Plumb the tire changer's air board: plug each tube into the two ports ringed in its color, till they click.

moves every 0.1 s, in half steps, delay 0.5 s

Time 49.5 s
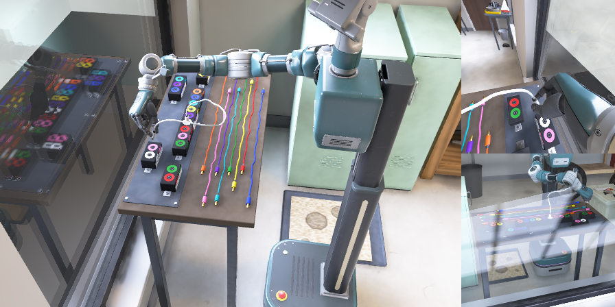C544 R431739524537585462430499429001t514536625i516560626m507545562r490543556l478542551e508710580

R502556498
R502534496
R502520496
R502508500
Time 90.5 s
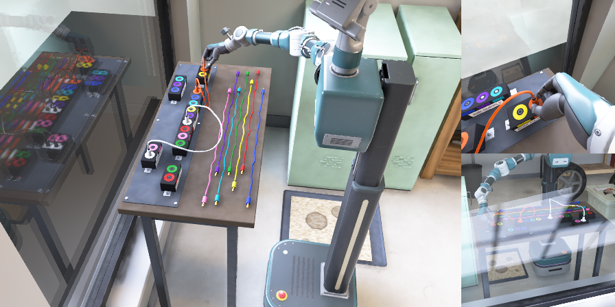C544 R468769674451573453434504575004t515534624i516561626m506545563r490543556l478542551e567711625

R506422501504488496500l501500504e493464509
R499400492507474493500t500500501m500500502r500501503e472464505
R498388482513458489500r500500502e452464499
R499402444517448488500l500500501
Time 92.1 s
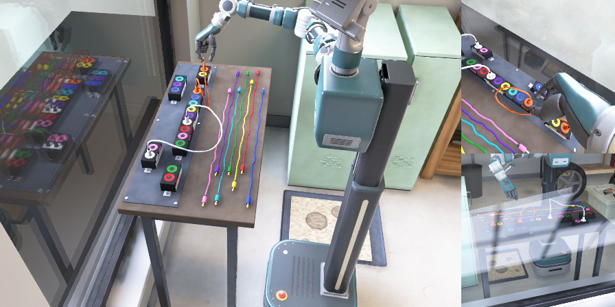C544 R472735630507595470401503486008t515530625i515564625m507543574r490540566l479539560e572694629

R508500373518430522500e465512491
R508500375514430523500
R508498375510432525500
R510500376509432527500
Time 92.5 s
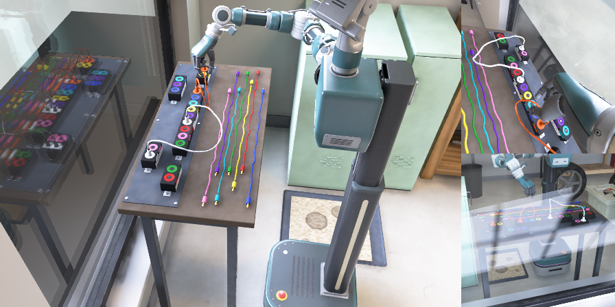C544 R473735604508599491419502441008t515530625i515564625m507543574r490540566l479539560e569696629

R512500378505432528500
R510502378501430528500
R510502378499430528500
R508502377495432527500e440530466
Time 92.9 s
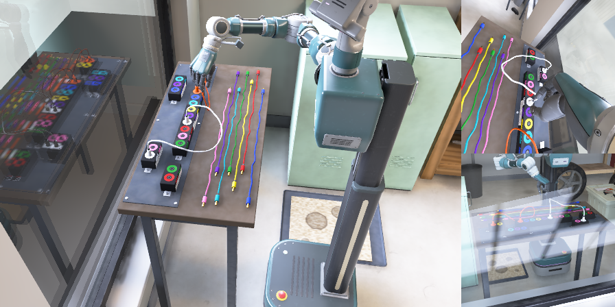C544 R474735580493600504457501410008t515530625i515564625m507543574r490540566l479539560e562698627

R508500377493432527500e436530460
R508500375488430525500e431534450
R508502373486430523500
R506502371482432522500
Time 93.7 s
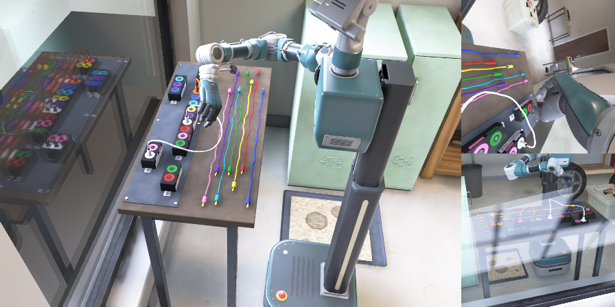C544 R476735529461589476551499414008t515530625i515564625m507543574r490540566l479539560e539711614

R499570412479444510500
R499602448480452506500
R498616476484462504500
R499612494492480503500
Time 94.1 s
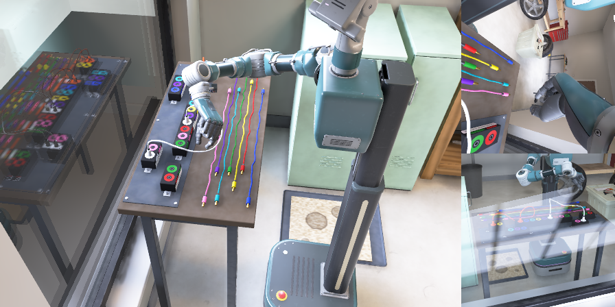C544 R477735502469578446585498447008t515530625i515564625m507543574r490540566l479539560e523719597

R502594498498492502500e510526481
R504572500e509518489
R502554500e507512491
R500530498
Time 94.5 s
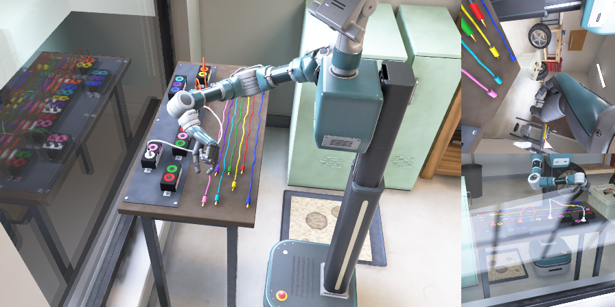C544 R477750486488568427598497482008t515530625i515564625m507543574r490540566l479539560e515727578

R500510498
hold
hold
hold
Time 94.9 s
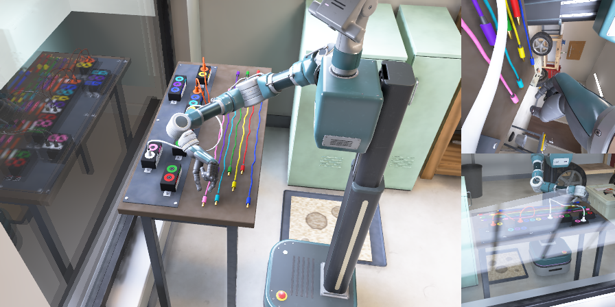C544 R477768485493566425599497488008t515530625i515564625m507543574r490540566l479539560e517733573

hold
R500500498
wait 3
R494516505500502500500
R489532507
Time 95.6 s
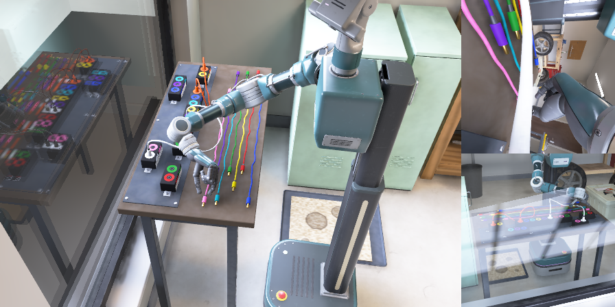C544 R477771485492566425599498488008t515530625i515564625m507543574r490540566l479539560e518734572

R491540507500502500500
R496534500500502500500
R488522501
R480510502
R480508502i500499500
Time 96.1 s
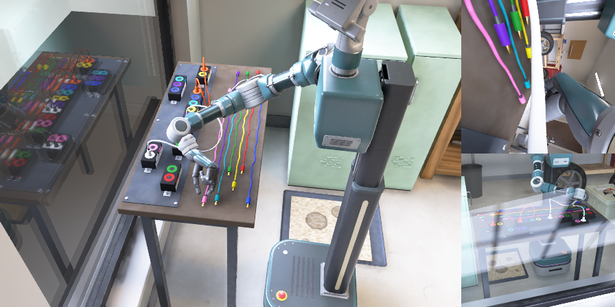C544 R476773486492566425599498487008t515530625i515564625m507543574r490540566l479539560e518734572

R492514499
R500516498
R500518498i501495499
Ri501493499
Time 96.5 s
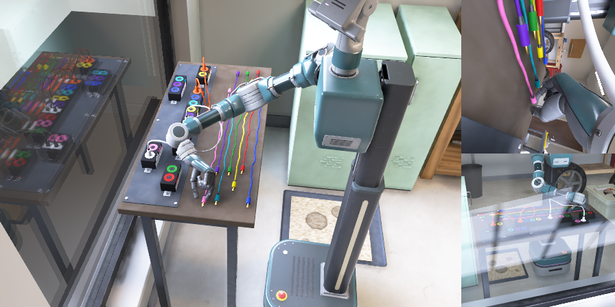C544 R474779487491565425599497486009t515530625i515565626m507543574r490540566l479539560e518736570

R502508498i501498500
Rt502499500i500497500
hold
Rt503499500i501497499
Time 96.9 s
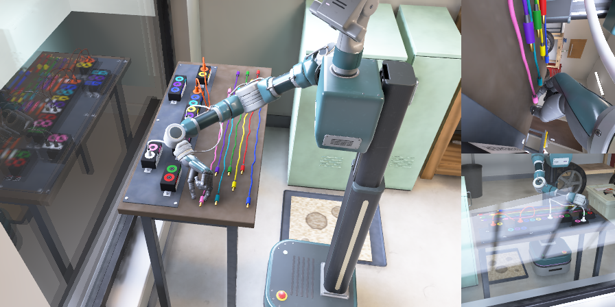C544 R472780487491565425599497486009t515530625i515565626m507543575r490540566l479539560e517735568

hold
R502508498502502500500t502502500i501493499
R504506498502514500500t502504500i501494500
R506506497502524500500i501493500
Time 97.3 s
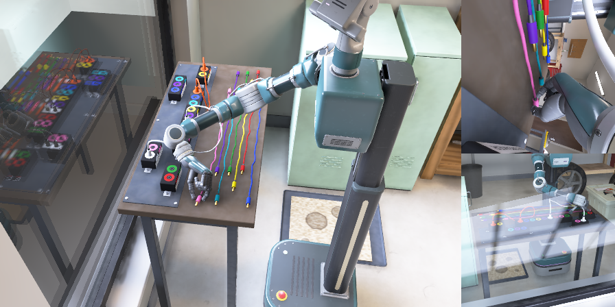C544 R472781487491565425599497486008t513531624i515564626m507543575r490540566l479539560e517736567

R506506497502520502500t501505500i501492499
R504508498502510502500t501504500i501491499
Rt501502500i501491499
Rt502505498i502490497m500500499r500500499
Rt502515494i503480492m500500497r500500497l500500498
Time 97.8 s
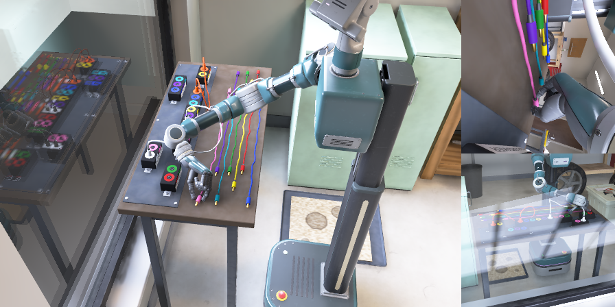C544 R472781487489565425599497483007t514531624i515563626m507543575r490540566l479539560e518736568

Rt504525489i506471486
Rt503525489i506470485m500500497r500500497l501500497
Rm500500497r500500497
Rt503524490i506470486m500500497r500500497l501501497
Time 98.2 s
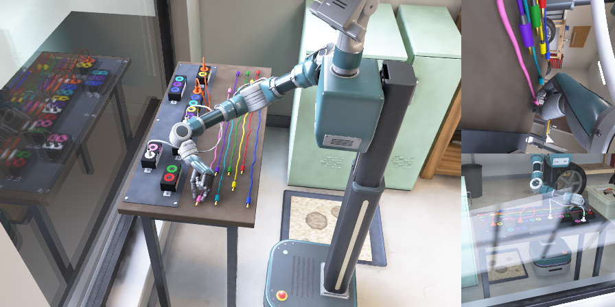C544 R472781488482565426597497474002t514535625i515561627m507543575r490540566l479539560e521738572

Rm500500497r500500497
Rm500500497r500500497l500500498
Rm500500497r500501497l500500498
R500508498
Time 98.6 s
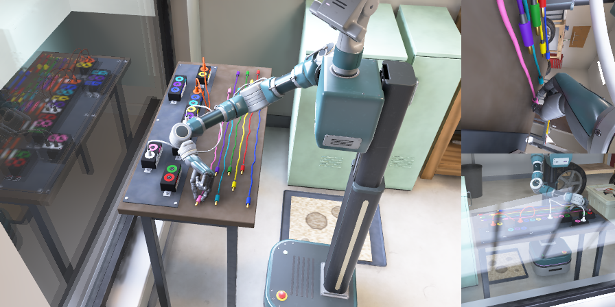C544 R472781487483565426597497475000t515537623i515559626m507543571r490540563l479539558e521738572

R500500498500500500500m500500497l500501498
R502488498r499501499
R502460498502504500500e496486520
R504430498506510499500t502517493i504477490m500501498r499501499l500501499e493476533
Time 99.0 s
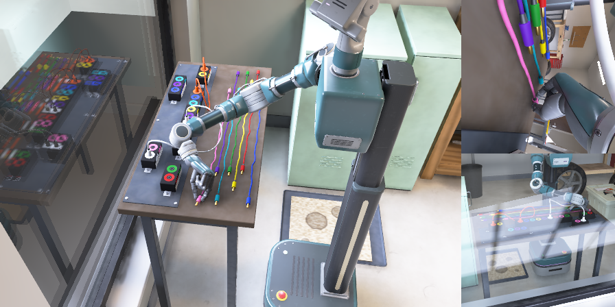C544 R472781487483565426597497475000t515537623i515560626m507544568r491540559l479540554e521738572

R506408497516526496500t501510497i503484495r500501499e494468543
R507398493525542492500e492460543
R505396491529550487500t503511497r500502499e486452538
R503402492529552483500t504513496i501486495e476446526
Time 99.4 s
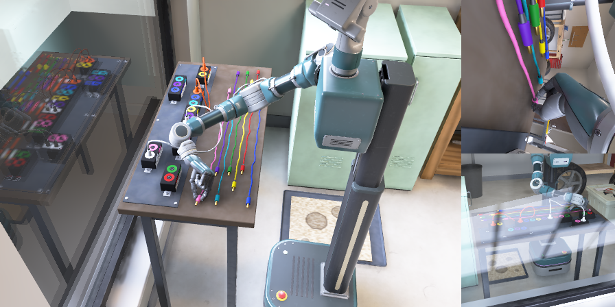C544 R472779487483565426597496474000t515537624i516559626m507544564r490541557l479541552e521738572

R500408496526552479500e471442517
R496412498524552478500
R491420507522552476500
R483428514520552474500
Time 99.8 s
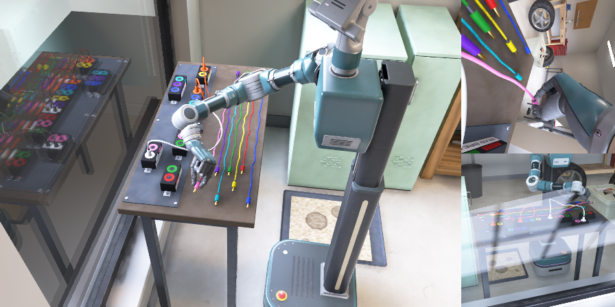C544 R472761487471575440589498454002t513534624i517558626m507545562r490542556l478542551e520732580

R469448529517550470500
R458468540515550470500
R452486549513552469500
R451494549511552469500
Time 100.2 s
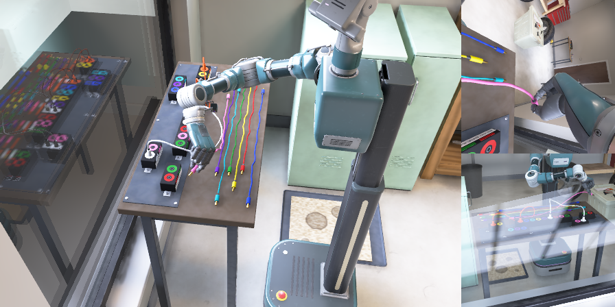C544 R471743488466588467567498426002t514534624i517557626m507545562r490543556l478542551e514720584

R449498551507550467500
R449500551505550467500e497478506
R449500553503550468500
R449500555499550468500t504514495i501487495
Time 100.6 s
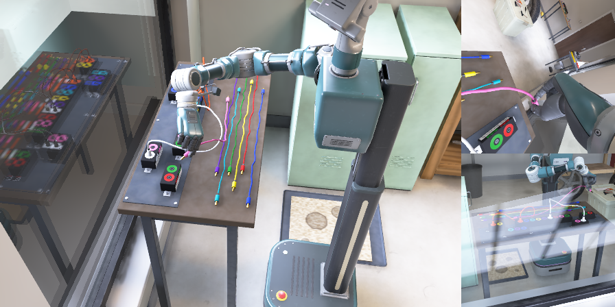C544 R464734496477597489536498407002t514534624i517557626m507545562r490543556l478542551e510710585

R451500555495550468500
R449500557493550469500
R449498557491550471500
R447500559489550471500
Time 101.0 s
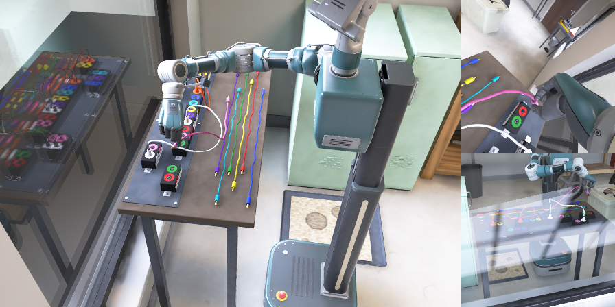C544 R454734507498600498501498400002t514534624i517557626m507545562r490543556l478542551e509706586

R448500563485550471500
R448502565481550474500
R446506568480550476500
R448516567478550478500
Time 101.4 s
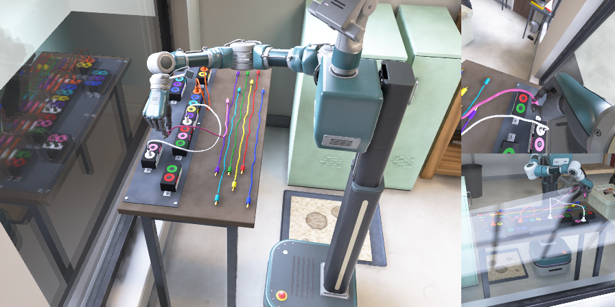C544 R444734519520598491465498406002t516535624i516558626m507545562r490543556l478542551e509704587

R457544554476550478500e510520503
R472574541476548482500t502515495i502486494
R486592521481536488500
R497590508487522493500
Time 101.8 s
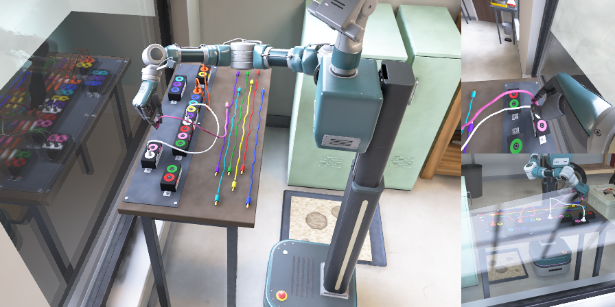C544 R434734531532590471435499424002t516535624i516558626m507545562r490543556l478542551e510704588

R502576498496510498500t502513496i502487496
R504558496
R504536498
R504520498
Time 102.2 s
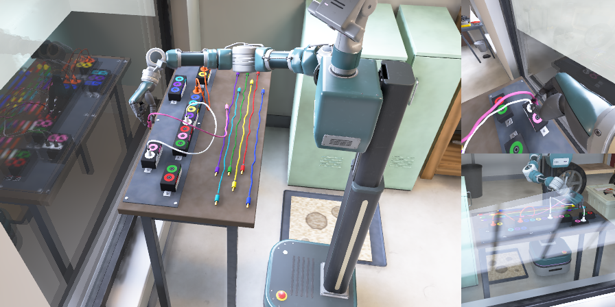C544 R425745541530578446413499451002t516535624i516558626m507545562r490543556l478542551e512708589

R502508498
R502504496
hold
R502500498
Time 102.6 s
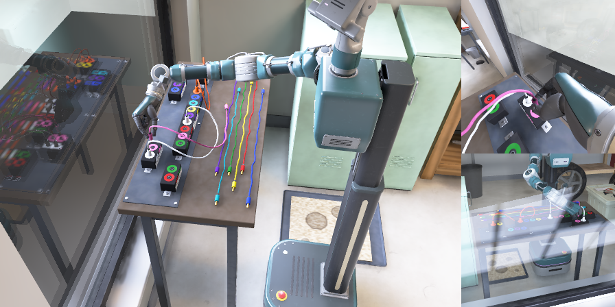C544 R425759541528576441410499457002t516535624i516558626m507545562r490543556l478542551e514717587

hold
hold
R504498498
hold
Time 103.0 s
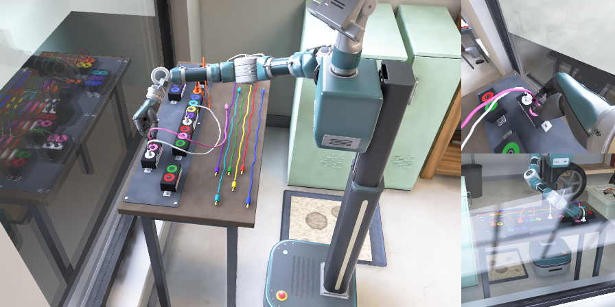C544 R425761541528576441410499457002t516535624i516558626m507545562r490543556l478542551e514718586

hold
Rt500513496
R506502497496500498500
R508506499492500499500
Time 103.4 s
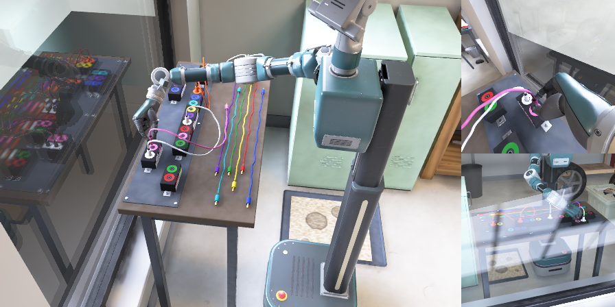C544 R425761542528576441410499457002t516535624i516558626m507545562r490543556l478542551e514718586

R506508499492500501500
R504506498
R502504496
R502504496
R502504496
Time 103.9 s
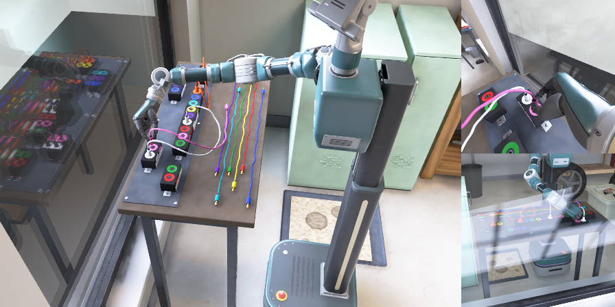C544 R425762542528575440410499457002t515535624i516558626m507545562r490543556l478542551e514718586

hold
R504502498
R504502498
R502504498
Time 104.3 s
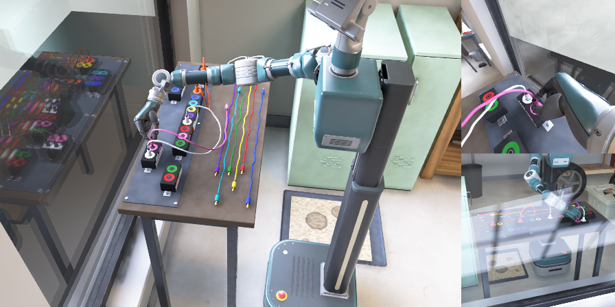C544 R425763542528573438410497457002t514535624i516558626m507545562r490543556l478542551e514720585

R502502498
R504502498
R504504498
hold
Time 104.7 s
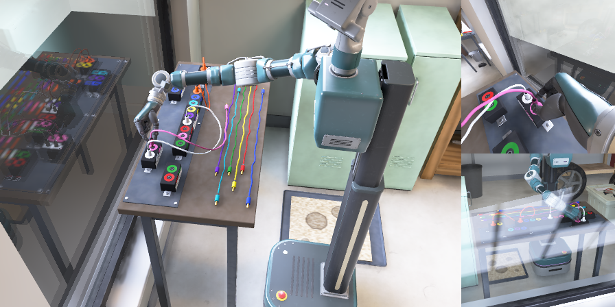C544 R425764541528573438410497457002t514535624i516558626m507545562r490543556l478542551e514720584

R502506496t503516495i503484494
R504508498t503519493i504481492
R504508498t502521492i504478491
R504510498t501524490i503476489
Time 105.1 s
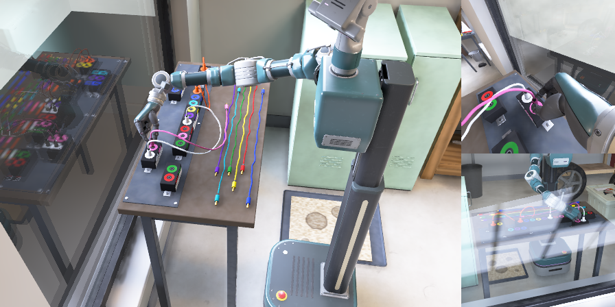C544 R425765541528573438410497457002t515535624i516558626m507545562r490543556l478542551e514720584

R504510496t502526489i503474488
Rt502527488i505473487
hold
hold
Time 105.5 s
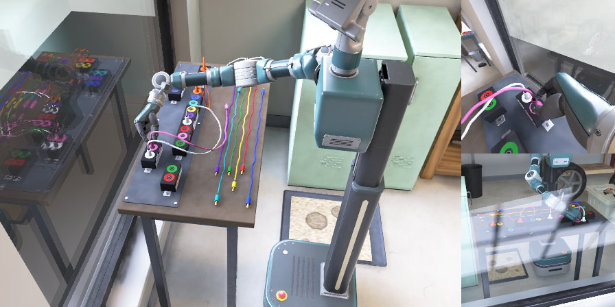C544 R425765541528573438410497457001t516535624i517558626m507545562r490543556l478542551e514720583

R504506500t504536481i507464479
R504508500t504538479i508462477
R504512500t504538479i508461476
R506514497
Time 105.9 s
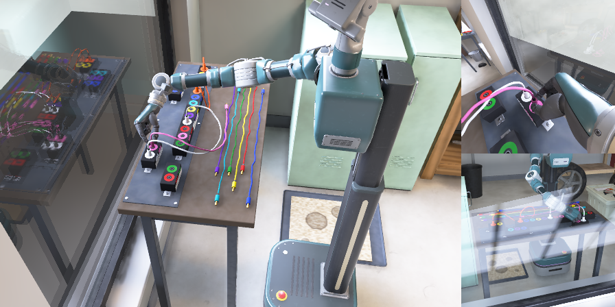C544 R425766541528573437410497457001t516535624i516558626m507545562r490543556l478542551e514721583

R506518497
R506522499
R506526499
R508528497
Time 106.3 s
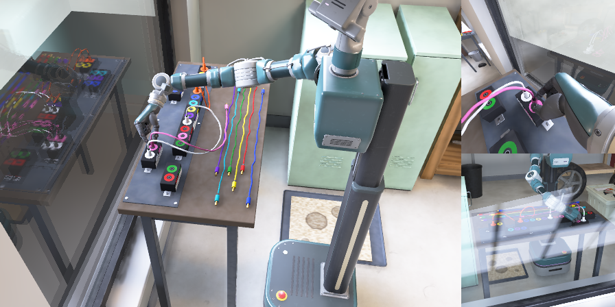C544 R425767541528573437410497457000t516536624i516558626m507545562r490543556l478542551e514721582

hold
R506520497
R506520497
hold
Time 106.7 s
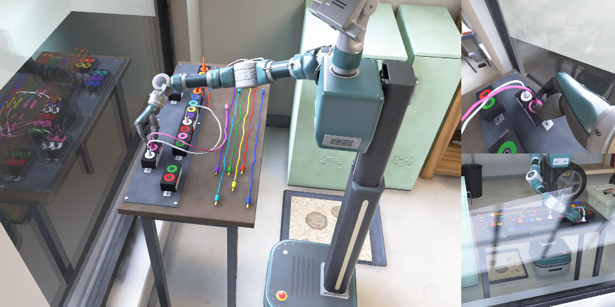C544 R425767542527573437410496457000t517537623i516558626m507545562r490543556l478542551e513721582

R506518497t503529486i506468483
R506510497t501510497i502488496
R504500498t500499500i500501500
R504498498t500499500i500501500
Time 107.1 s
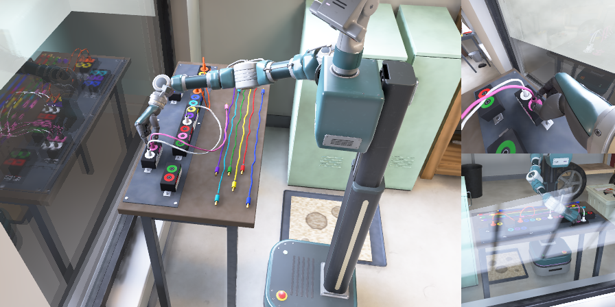C544 R425768542527573437410496457000t517537623i516558626m507545562r490543556l478542551e513721581

Rt499499500i499502500
R506496497t500499500
R504492498t499496499i499504499m500500502r500499501l500499501
R502482500t498496500i499504499m500497504r500499502l500500503
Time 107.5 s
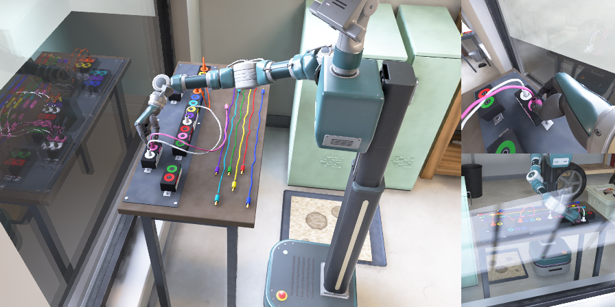C544 R425768542527573437410497457001t517535624i517558626m507545562r490543556l478542551e513721581

R499472506t498498500i499502499m500500505r500498506l500499504
R496460517m500498505r500499504l501497504
R492450521i500499500m499500507r500499506l501498504e487466507
R495436515504502502500r500499505l501499504
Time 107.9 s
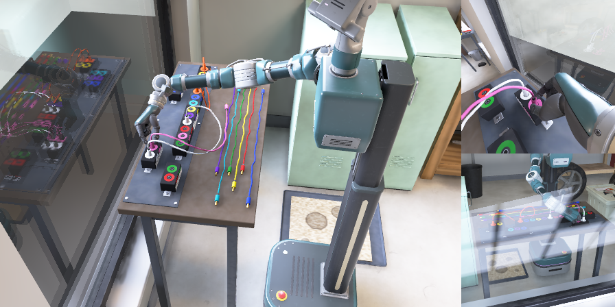C544 R425768542528573438410497457005t517533624i516561626m507545562r490543556l478542551e513721582

R500420504510502503500r500499503
R508396501521506508500m500501502r500500502
R519382508531510513500r500500501
R549404533540512518500
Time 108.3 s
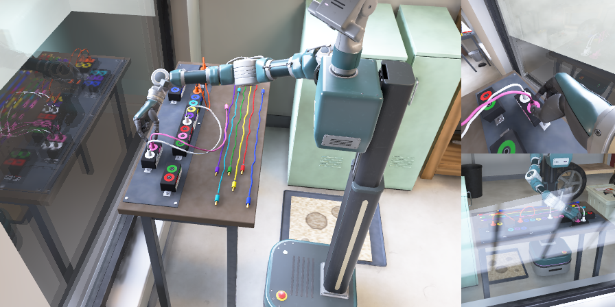C544 R424762544528573438410497457008t515530624i515564625m507542569r490541561l478539556e513719583

R580440563544512518500e582456603
R600474581546514518500e600458603
R605486584550514517500
R606496582552514515500
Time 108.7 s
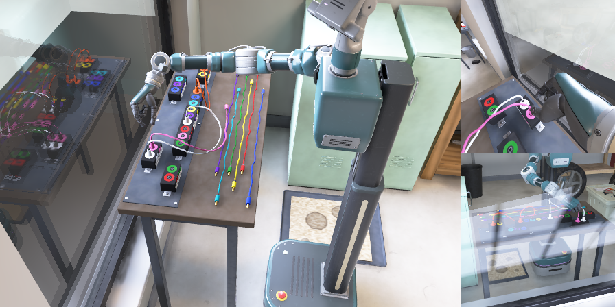C544 R424745546523580445409498459008t515530624i515564625m506543573r490540565l479539559e515712591

R604496580554514515500
R604500582555514513500
R605500584557514513500
R605502584557514511500
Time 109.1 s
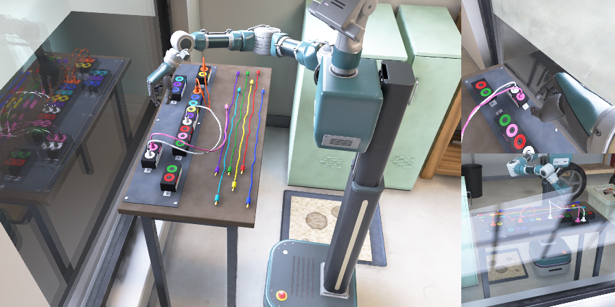C544 R439735561508595471405498468008t515530624i515563625m506543574r490540566l479539559e531703612

R605502584557516509500
R603504584555516507500
R599508585553514505500
R588534576551514505500
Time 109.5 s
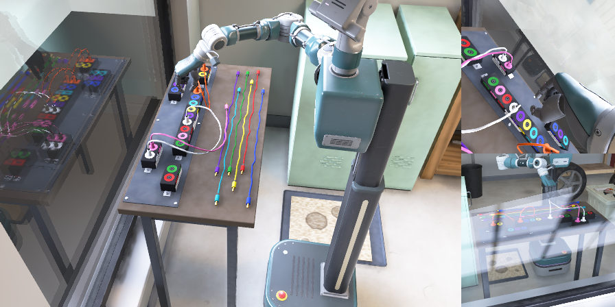C544 R460735580496600509403498477008t515530624i515563625m506543574r490540566l479539559e552696625

R574568561547512504500
R546602536540510502500
R519618514532508501500
R504616500520506500500
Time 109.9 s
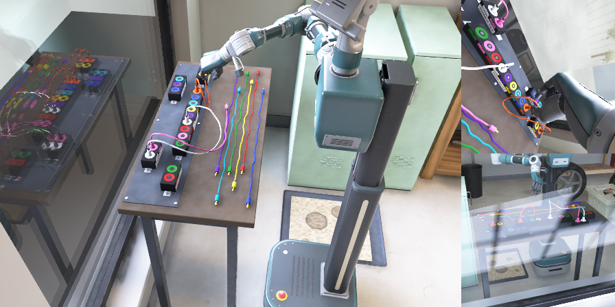C544 R480735599492588546401498487008t515530624i515563625m506543574r490540566l479539559e572691630

R502598498e467540493
R502574498e480524496
R502552498
R502530498
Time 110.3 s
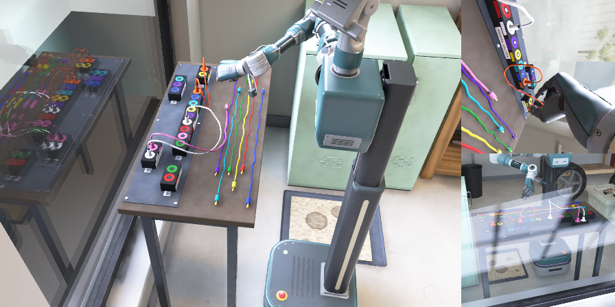C544 R493749612494570571400498494008t515530624i515563625m506543574r490540566l479539559e582690630

hold
R502500498
hold
R500502496
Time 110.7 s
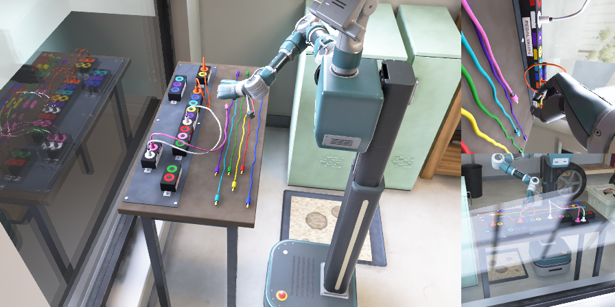C544 R493768612496566575400498496008t515530624i515563625m506543574r490540566l479539559e575699629

R497518494500500502500
R493536495500502502500
R495542494
R496534496
R490520497
R480510496
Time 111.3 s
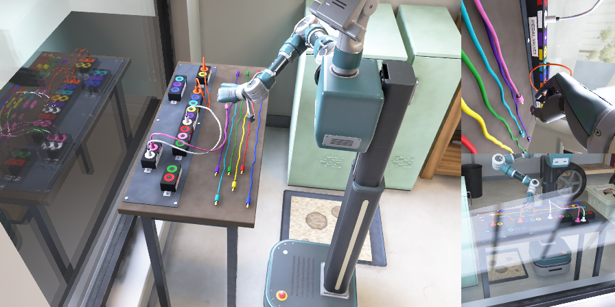C544 R494771612496566575400498496008t515530624i515563625m506543574r490540566l479539559e574701628

R482508498
R492512497t501500501
R500514498
R502512500
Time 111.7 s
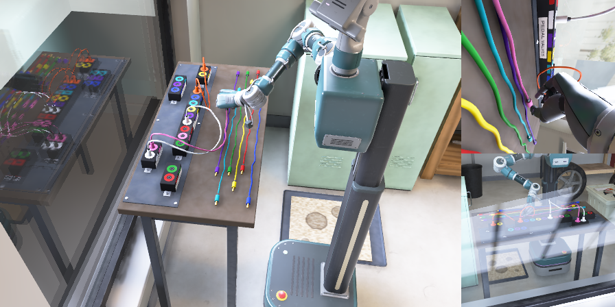C544 R492778611496566575400497497008t515530624i515563625m506543574r490540566l479539559e571706627

R502508500t502501500
Rt503501500
R502508500500500500500t504501500
hold
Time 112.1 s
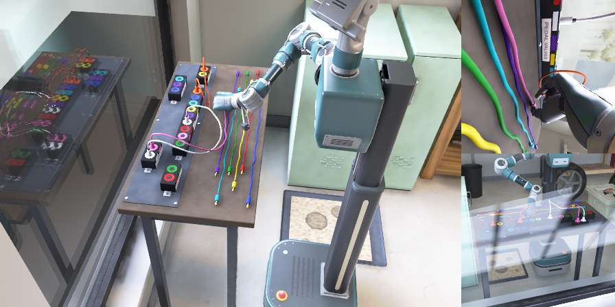C544 R489780611496566575400497497009t513529624i515563625m506543574r490540566l479539559e568708626

Rt505502500
Ri500500501
Rt504505500i500499501
Rt503507500i501496500
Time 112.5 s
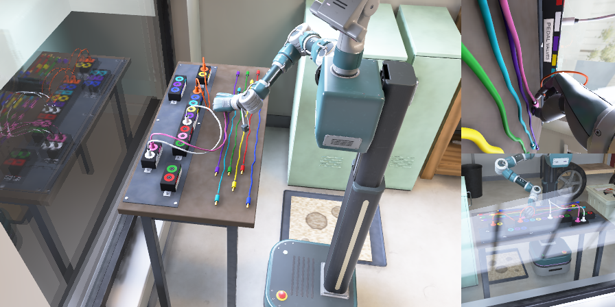C544 R489781611496565576400497497009t513529625i515563625m506543574r490540566l479539559e568709626

Ri501494500
Rt502507500i501494500
Ri501493500
R506508501t503512496i502489496m500500499r500500499
Rt504522491i504479490m500500497r500500497l500500498
Rt505529487i506471485l501500497
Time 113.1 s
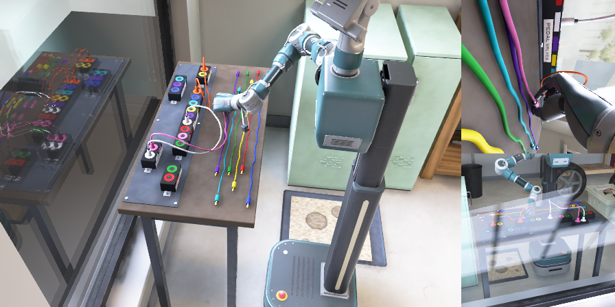C544 R489781611495565576400496497006t513532625i515562626m506543574r490540566l479539559e568709625

Rt504526488m500500497r500500497
Rm500500497r500500497l501501497
Rm500500497r500500497
Rm500500497r500500497l500500498
